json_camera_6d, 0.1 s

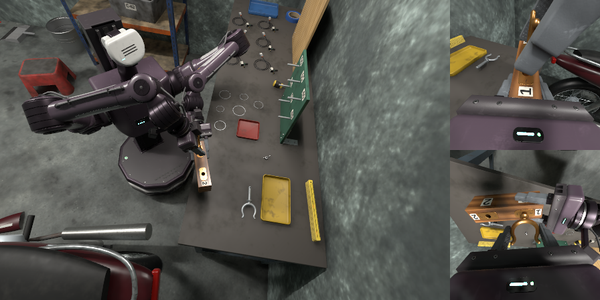R -87 -19 749, 34 38 86, -20 -86 46, 59. L -95 25 815, 14 98 -11, -98 12 -17, 45. Camera 836, 9 -49 -87
{"right": {"position": [-0.087, -0.019, 0.749], "rotation": [-0.916, 0.334, 0.221, -0.205, -0.864, 0.459], "gripper": 0.059}, "left": {"position": [-0.095, 0.025, 0.815], "rotation": [0.155, -0.134, -0.979, -0.977, 0.125, -0.171], "gripper": 0.045}}

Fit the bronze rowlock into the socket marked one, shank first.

{"right": {"position": [-0.088, -0.016, 0.756], "rotation": [-0.916, 0.335, 0.221, -0.206, -0.865, 0.458], "gripper": 0.049}, "left": {"position": [-0.095, 0.024, 0.815], "rotation": [0.154, -0.142, -0.978, -0.977, 0.124, -0.172], "gripper": 0.035}}
